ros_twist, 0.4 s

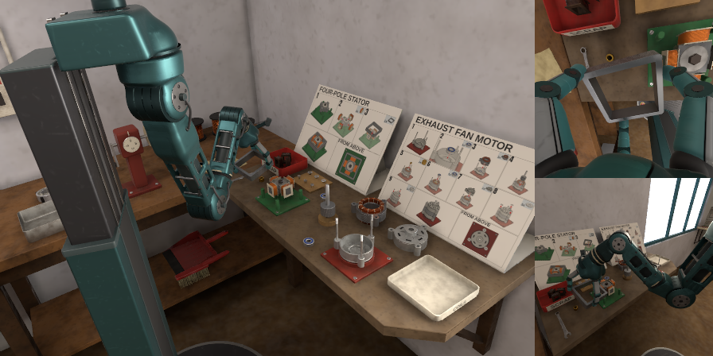R 299 376 122, 16 21 -96, -26 -94 -25, 115, tips 0 -68 153, 56 32 153, -56 32 153. Base. Camera 170 -848 732, 12 87 -49, 98 -19 -9

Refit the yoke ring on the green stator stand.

twist: {linear: {x: 0.137, y: -0.144, z: -0.007}, angular: {x: -0.35, y: 0.31, z: -0.27}}
gripper: {position: 0.100}
thumb: {thumb_x: 0.000, thumb_y: 0.000, thumb_z: 0.000}
index: {index_x: 0.000, index_y: 0.000, index_z: 0.000}
middle: {middle_x: 0.000, middle_y: 0.000, middle_z: 0.000}
cmd_vel: {linear: {x: 0.000, y: 0.000}, angular: {z: 0.000}}
